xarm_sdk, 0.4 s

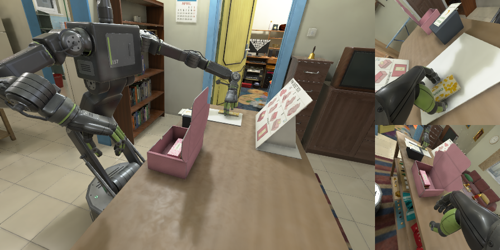R 411 -395 926, 5 8 -100, 57 82 9, 31, tips 15 23 124, 21 70 125, 4 70 125, -13 70 121, -27 72 109. L 534 417 793, 6 1 -100, -16 99 0, 57, tips 15 -11 124, 24 -83 125, 6 -83 125, -10 -40 66, -21 -39 60. Base. Camera 807 -679 1240, -40 80 -45, 88 47 5
right.set_servo_cartesian([410.9, -394.6, 925.8, 174.7, 0.1, 144.9])
right.set_gripper_position(277)
right.move_thumb(15.4, 23.4, 124.1)
right.move_index(21.5, 69.6, 125.1)
right.move_middle(4.1, 70.0, 125.1)
right.move_ring(-12.9, 70.1, 121.3)
right.move_little(-27.2, 72.1, 108.9)
left.set_servo_cartesian([534.3, 416.5, 793.1, -179.9, 3.8, -170.6])
left.set_gripper_position(506)
left.move_thumb(15.2, -10.7, 124.4)
left.move_index(23.5, -82.8, 125.2)
left.move_middle(6.1, -82.9, 125.2)
left.move_ring(-10.1, -40.2, 66.0)
left.move_little(-21.0, -38.7, 60.0)
base.move(0.0, 0.0, 0.0)

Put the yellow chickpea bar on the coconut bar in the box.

right.set_servo_cartesian([411.1, -394.2, 926.0, 174.7, 0.1, 144.9])
right.set_gripper_position(276)
right.move_thumb(15.5, 23.5, 124.1)
right.move_index(21.4, 70.0, 125.1)
right.move_middle(4.1, 69.3, 125.1)
right.move_little(-27.0, 71.6, 108.9)
left.set_servo_cartesian([534.5, 416.6, 793.5, -180.2, 3.8, -170.6])
left.set_gripper_position(373)
left.move_thumb(15.2, -20.2, 124.4)
left.move_index(23.6, -73.4, 125.3)
left.move_middle(6.1, -73.4, 125.2)
left.move_ring(-10.1, -40.0, 65.3)
left.move_little(-20.7, -38.6, 60.0)
base.move(0.1, 0.1, 0.0)
